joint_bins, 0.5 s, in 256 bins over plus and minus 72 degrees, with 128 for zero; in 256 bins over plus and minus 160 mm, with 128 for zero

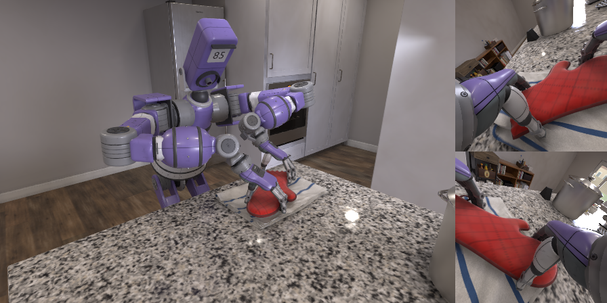R joints 119 46 -93 110 72 -51 41, 531 -58 35, -5 13 -99, 84 54 2, 94, tips 14 -9 124, 21 101 125, 4 98 125, -13 109 120. L joints 134 34 -109 136 57 -96 140, 443 86 40, 13 -13 -98, -83 -56 -4, 89, tips 14 8 124, 21 -96 125, 4 -96 126, -12 -109 120. Torso joints 394. Camera 1047 -598 476, -74 57 -34, 62 79 -2

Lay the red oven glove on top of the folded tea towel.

126 127 125 127 124 132 130 204 128 129 128 128 127 128 128 128 128 128 129 128 124 127 125 128 123 129 130 190 128 127 128 128 129 128 128 129 128 128 128 128 129
